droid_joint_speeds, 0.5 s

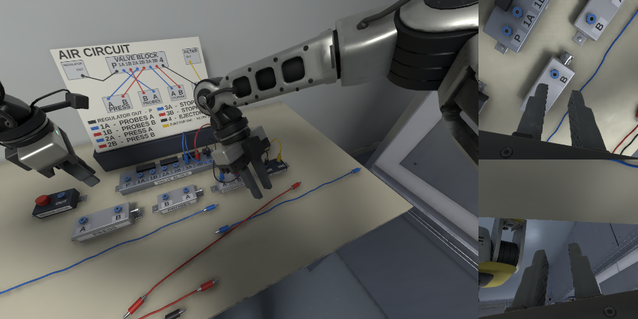R joints 109 0 -119 83 -50 100 23, 346 -48 163, -41 -44 -80, 73 -68 -1, 24. L joints 115 81 -109 123 -84 85 -5, 363 321 184, 10 -10 -99, -72 -70 -1, 24. Torso joints 450. Base. Head 0 45. Camera 121 0 475, 71 0 -71, 0 -100 0

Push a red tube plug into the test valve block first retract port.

[0.10, 0.20, -0.01, 0.43, -0.71, -0.11, -0.93, 0.79, -0.01, -0.09, 0.06, 0.08, 0.02, -0.10, 0.18, 0.78, 0.000, 0.000, 0.000, 0.000, 0.00, 0.00]
